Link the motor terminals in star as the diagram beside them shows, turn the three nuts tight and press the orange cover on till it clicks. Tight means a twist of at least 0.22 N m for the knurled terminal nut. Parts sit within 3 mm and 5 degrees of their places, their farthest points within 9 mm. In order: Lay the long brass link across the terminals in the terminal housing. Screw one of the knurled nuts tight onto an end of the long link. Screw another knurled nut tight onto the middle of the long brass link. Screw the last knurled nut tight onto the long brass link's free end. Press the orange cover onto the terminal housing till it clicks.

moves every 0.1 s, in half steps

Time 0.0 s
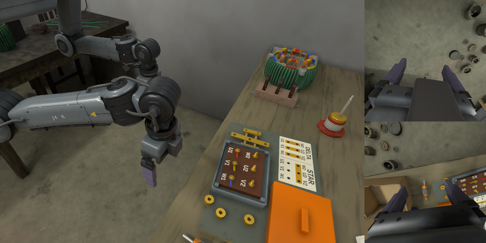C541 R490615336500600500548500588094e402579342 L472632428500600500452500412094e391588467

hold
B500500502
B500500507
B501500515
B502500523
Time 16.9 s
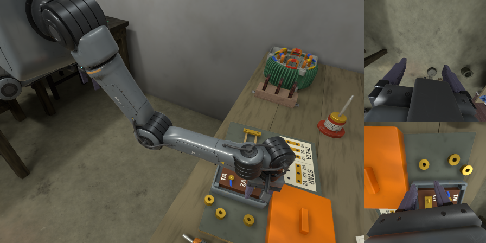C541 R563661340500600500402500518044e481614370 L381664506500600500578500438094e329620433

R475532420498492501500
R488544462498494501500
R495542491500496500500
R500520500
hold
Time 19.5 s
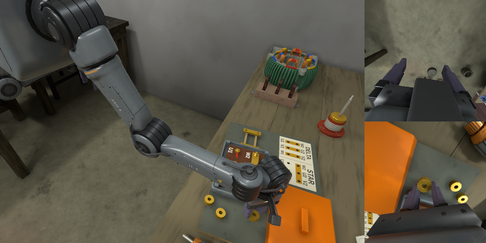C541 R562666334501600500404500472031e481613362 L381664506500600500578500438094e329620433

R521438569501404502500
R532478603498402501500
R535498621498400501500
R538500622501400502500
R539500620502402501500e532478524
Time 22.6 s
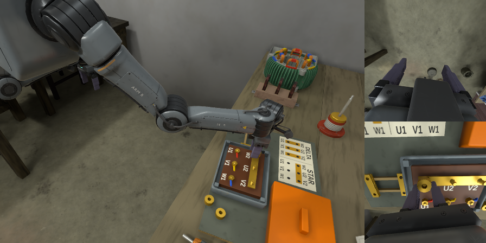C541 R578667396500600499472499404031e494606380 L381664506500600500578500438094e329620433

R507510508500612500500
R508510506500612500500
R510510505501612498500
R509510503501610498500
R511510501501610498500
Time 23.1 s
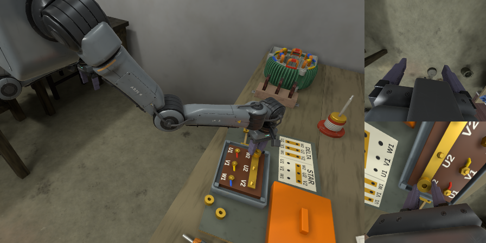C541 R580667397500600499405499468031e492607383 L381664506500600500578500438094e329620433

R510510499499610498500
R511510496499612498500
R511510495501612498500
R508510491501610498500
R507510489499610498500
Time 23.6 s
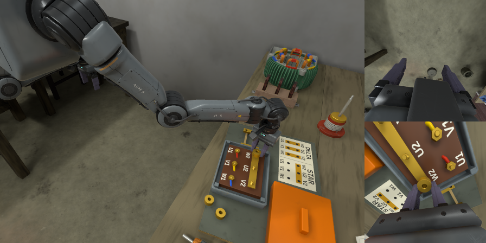C541 R583667397499600500426499567031e494606386 L381664506500600500578500438094e329620433

R505510488499612498500
R503510489499612498500
R500510487499610498500
R498510488498610499500e515482523
R496510489498612499500
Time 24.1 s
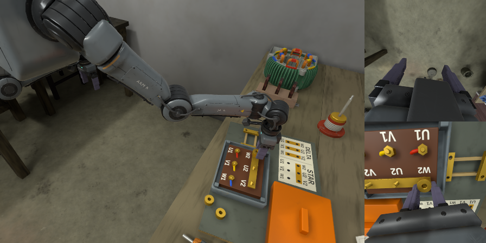C541 R583667394499600500531500595031e497602390 L381664506500600500578500438094e329620433

R495510489498612499500
R493510490498612499500
R491510492498612499500
R490510495498612499500
R490510495498612499500
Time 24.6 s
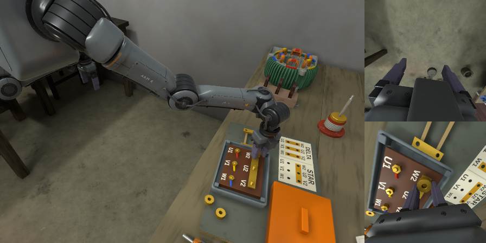C541 R581667392500600500598500520031e502596396 L381664506500600500578500438094e329620433

R489510499498612499500
R490508501498612499500
R490508503498612499500
R491508505498612499500
R494506506500612500500
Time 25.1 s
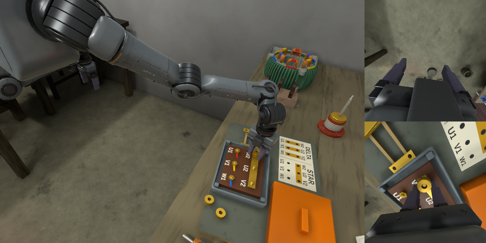C541 R579667393500600500573500431031e505589403 L381664506500600500578500438094e329620433

R496506507500610500500
R498504507498598499500
R500504506499584498500
R499504502500550500500
R500504500
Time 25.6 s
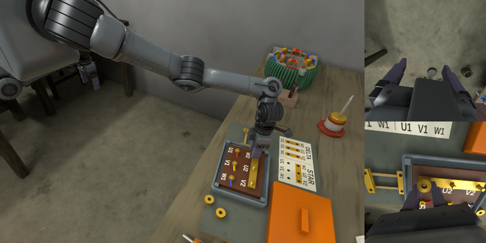C541 R578668395500600500491500400031e507585407 L381664506500600500578500438094e329620433

R499504498500504500500
hold
R499504498498500501510
hold
hold
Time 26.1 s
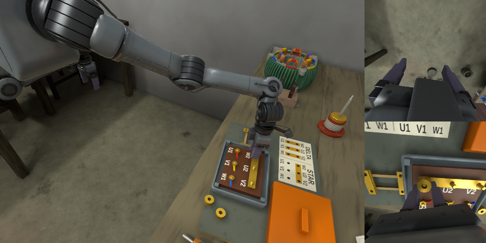C541 R578668395500600500490500401031e507585407 L381664506500600500578500438094e329620433

hold
hold
hold
R500500500500496500500
R501498498500466500500
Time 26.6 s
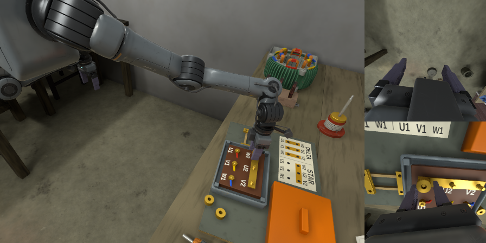C541 R578668395500600499495499400041e507585406 L381664506500600500578500438094e329620433

R500498494500432500500e493518490 L500500500
R501498491502408499500
R503500491500396500500
R508500491500392500500
R509500495501390502500
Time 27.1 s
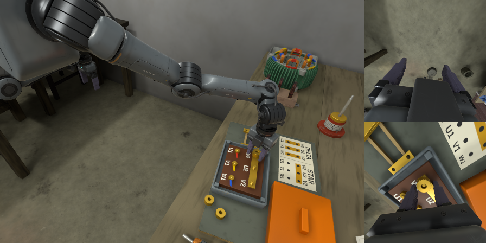C541 R579668393500600499570499428041e505589403 L381664506500600500578500438094e329621433

R510500497501390502500e491520478
R510500499500390500500
R507502502500390500500
R508500506502392499500
R506500506502392499500
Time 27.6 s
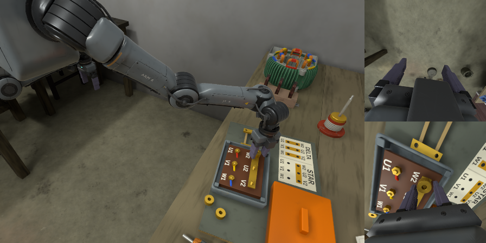C541 R581667393500600500597500526041e502595397 L381664506500600500578500438094e329620433

R504500505500392500500
R500502506500390500500
R500502506500390500500
R497500505500392500500
R497500503500392500500
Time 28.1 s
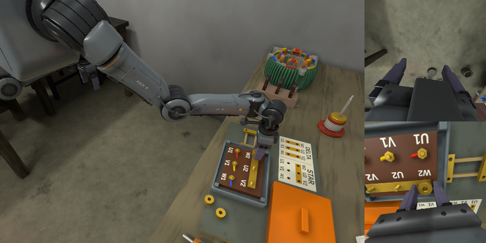C541 R581667395500600499514501599041e496603390 L381664506500600500578500438094e329620433

R496500501500392500500
R496500501501392502500
R498500501501392502500
R500500500502392499500
R500502500502392499500
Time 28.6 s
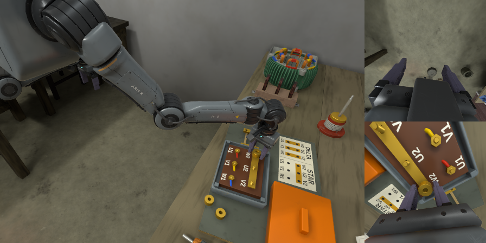C541 R581667395500600499428500569041e491608385 L381664506500600500578500438094e329620433

R500500500500392500500
R502500499500390500500
R502500499500390500500
R500500500500392500500
R500500500500392500500
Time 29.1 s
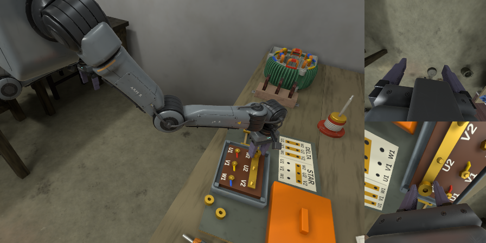C541 R581668395500600499408500462041e492608382 L381664506500600500578500438094e329620433

R500500500501392502500
R500500500501390502500
R501500502500390500500e514490491
R500500500500392500500
R501500502501392502500
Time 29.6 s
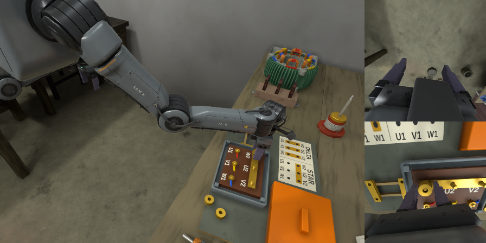C541 R581668395500600499488499401041e496604379 L381664506500600500578500438094e329621433

R502498499501394502500
R500498500502402499500
R498502499500420500460e517482486
R498502501501454502500
hold
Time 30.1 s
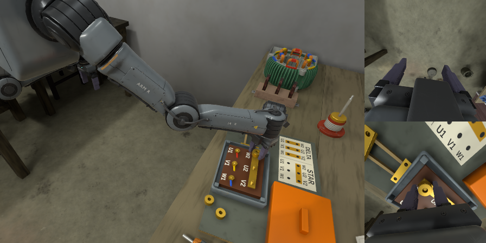C541 R581668395500600499555500416033e502599375 L381664506500600500578500438094e329620433

R500498500500498500500
R500500500
hold
R500500500500508500500
R500500500500536500500
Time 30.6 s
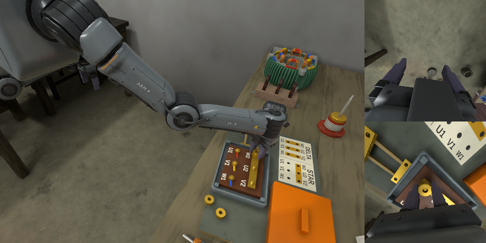C541 R581668395500600499550499413032e502599375 L381664506500600500578500438094e329620433

R500500500500568500500
R502500499500592500500
R502500499500606500500e470528520
R502500499499610498500
R502500499499612498500
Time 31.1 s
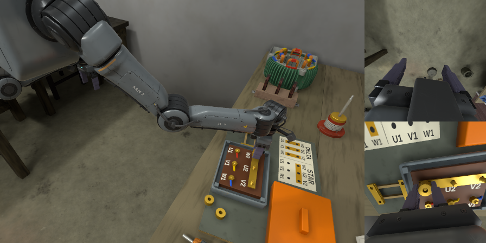C541 R581668395500600499460499408032e496605380 L381664506500600500578500438094e329621433

R502500499499612498500
R502500499499610498500
R502500499499610498500
R502500499499610498500
R501500498499610498500
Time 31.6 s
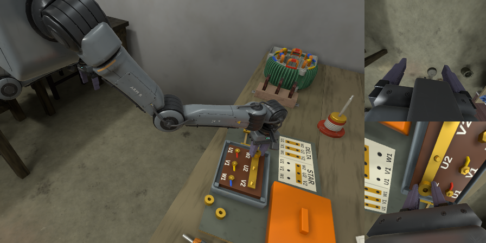C541 R581668395500600500400499491032e492608383 L381664506500600500578500438094e329621433

R501500498499610498500
R499500498499612498500
R500500500499610498500
R500500500499610498500
R499500498499610498500
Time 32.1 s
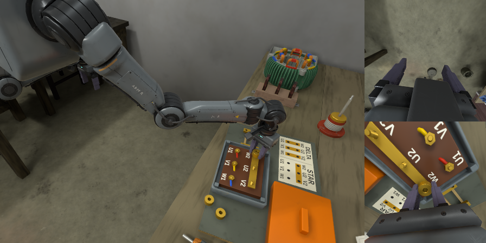C541 R581668395500600500436500577032e492607386 L381664506500600500578500438094e329621433

R499500498498610499500
R499500498498610501500e517484520
R499500498500610500500
R499500498500610500500
R500500500498610501500
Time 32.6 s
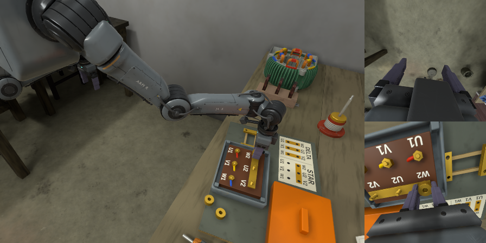C541 R581668395500600500546500589032e496603391 L381664506500600500578500438094e329621433

R500500500498610501500
R499500498500610500500
R499500498500610500500
R500500500500612500500
R500500500500612500500
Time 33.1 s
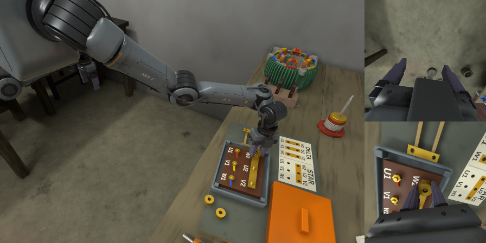C541 R581668395500600500600500501032e502595398 L381664506500600500578500438094e329621433

R500500500500610500500
R499500498500608500500
R499500498500610500500
R500500500500612500500
R502500499500610500500
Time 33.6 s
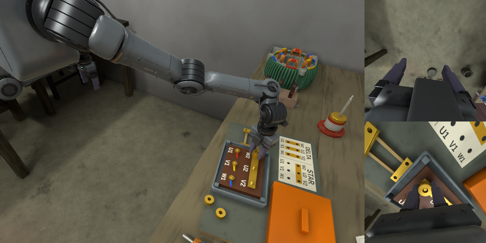C541 R581668395500600500550500413032e507586403 L381664506500600500578500438094e329621433

R501500498500608500500
R501500498500600500500
R501500498500582500500
R501500498500548500500
hold
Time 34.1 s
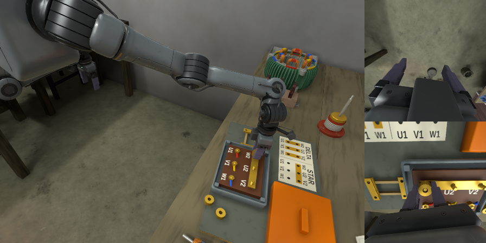C541 R581668395500600500481500402032e510582404 L381664506500600500578500438094e329621433

hold
hold
R501500498500498500510
R501500498500498500509
hold
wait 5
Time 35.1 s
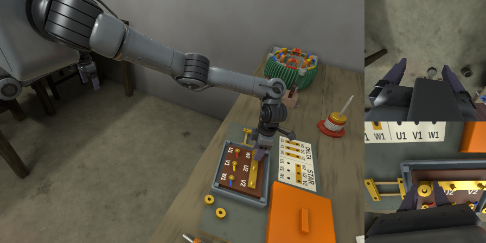C541 R581668394500600500481500402041e510582404 L381664506500600500578500438094e329621433

R499500502500480500500
R501500502500448500500
R500502500500418500500
R500500500500400500500e486524494
R500500500500394500500
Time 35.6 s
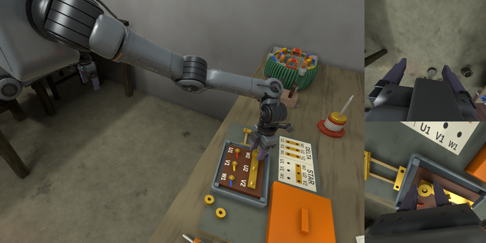C541 R581668395500600500527500404041e508585403 L381664506500600500578500438094e329621433

R500502500500392500500
R502500499500390500500
R500500500500390500500
R500500500500390500500
R500500500501390502500e481534479
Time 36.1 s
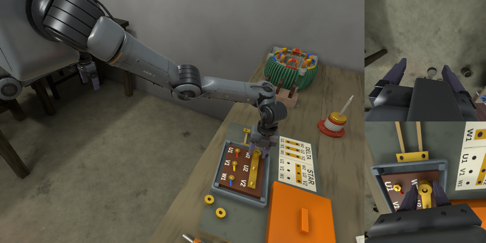C541 R581668395500600499597500476041e504592401 L381664506500600500578500438094e329620433

R500500500501392502500
R499500498500392500500
R500500500502392499500
R500502500500390500500
R500500500500390500500
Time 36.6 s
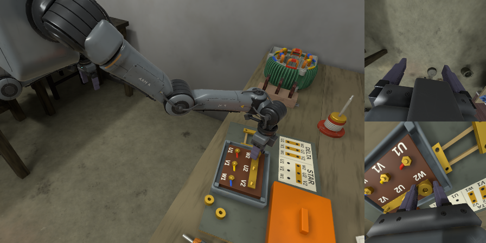C541 R581668395500600499560501580041e498601393 L381664506500600500578500438094e329621433

R501500502501392502500
R500500500500392500500
R500500500502392499500
R498502501502392501500
R502500499500392500500
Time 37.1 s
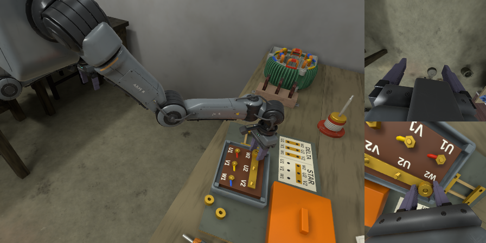C541 R581668395500600500460500592041e493607387 L381664506500600500578500438094e329621433

R502498499500392500500
R500500500500392500500
R500500500502392499500
R500500500500390500500
R500500500500392500500
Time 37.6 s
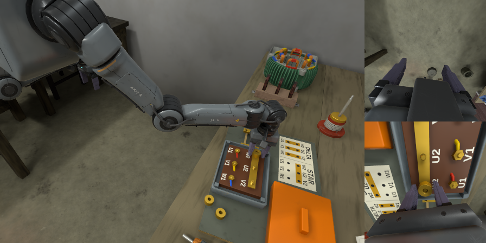C541 R581668395500600499401500511041e491608383 L381664506500600500578500438094e329621433

R501500502501392502500
R500500500501390502500
R502500499502390499500
R500500500502392499500
R500500500500392500500
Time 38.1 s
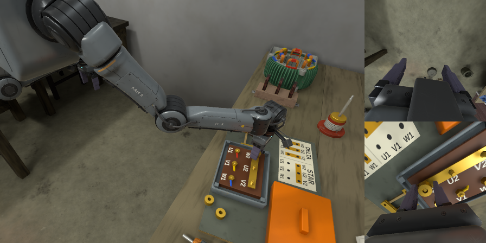C541 R581668395500600500442500419041e494606380 L381664506500600500578500438094e329621433

R500500500500390500500e519482488
R500500500501392502500
R501500502501398502500
R502498499500408500500e521480485
R499500498500436500460
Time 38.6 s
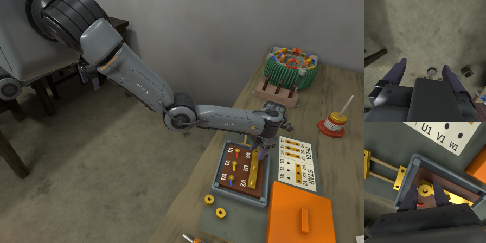C541 R581668395500600499537499407041e501600376 L381664506500600500578500438094e329620433

R496502501501472502500
hold
hold
hold
hold
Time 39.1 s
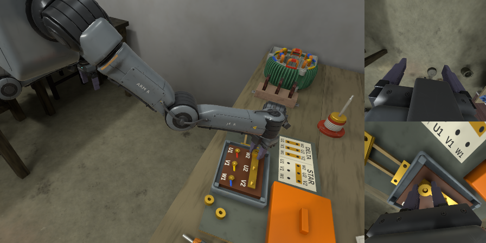C541 R581668395499600499548500412032e501599375 L381664506500600500578500438094e329620433

R502500499499520498500
R502500499499554498500
R502500499499582498500
R502500499499600498500
R502500499499608498500
